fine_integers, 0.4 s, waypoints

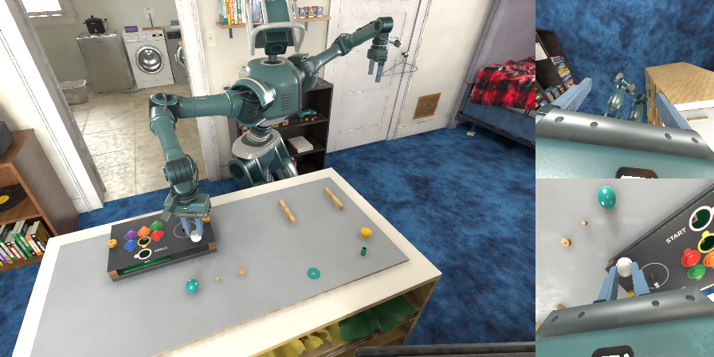R 170 -690 976, 1 0 -100, -88 -47 -1, 23. L 370 347 1169, 0 0 -100, 50 -86 0, 110. Base. Camera 662 -1070 1573, -43 69 -58, 85 52 -2
16966,-68961,97569,-26856,16185,-80,2308,37013,34671,116922,30289,8157,3,11000,0,0,0

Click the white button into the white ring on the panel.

8804,-77090,97396,-26914,16193,-72,0,37023,34660,116944,30295,8158,10,11000,-1,14,1
